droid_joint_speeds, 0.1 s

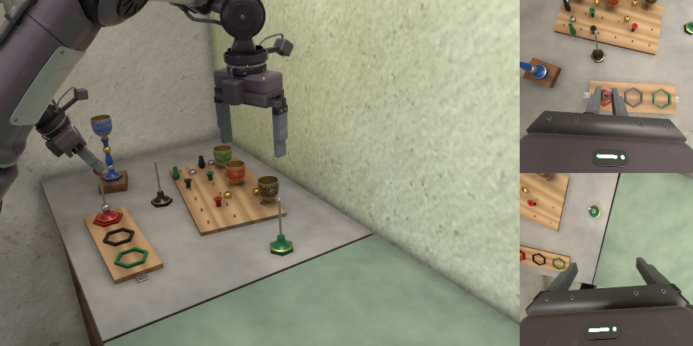R joints 147 27 -144 87 -75 49 132, 527 -263 1111, 0 0 -100, 0 -100 0, 110. L joints 124 63 -120 130 -59 -10 -47, 482 186 978, 48 -18 -86, -36 -93 0, 19. Torso joints 688. Base. Camera -41 -788 1406, 68 61 -42, 65 -76 -6

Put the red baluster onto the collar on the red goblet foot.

[0.00, 0.00, 0.00, 0.00, 0.00, 0.00, 0.00, 0.00, -0.14, 0.00, -0.05, -0.02, 0.11, -0.14, -0.07, 0.87, 0.000, 0.000, 0.000, 0.00]
